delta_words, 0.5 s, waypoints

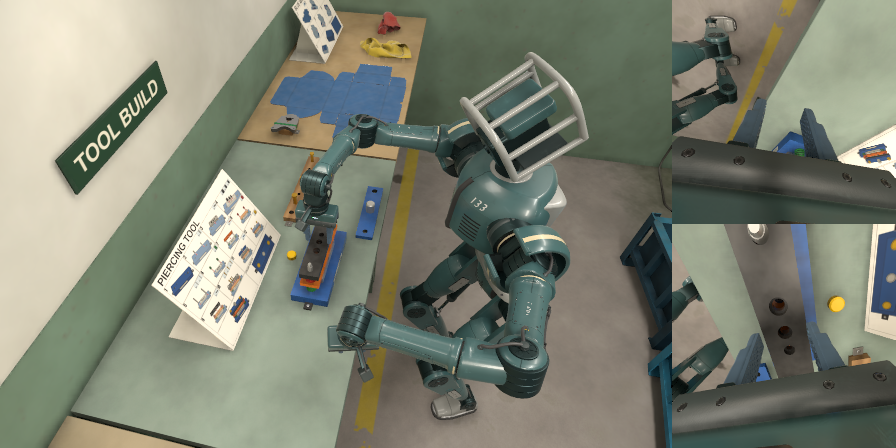R -66 978 843, 0 100 0, -98 0 22, 53. L 22 980 500, -1 97 26, -100 0 -4, 42. Base. Camera 1122, -1 74 67, 100 2 0

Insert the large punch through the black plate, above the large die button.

R left 29 up 20 away 83 cw 16 close 18 L right 0 B500500500
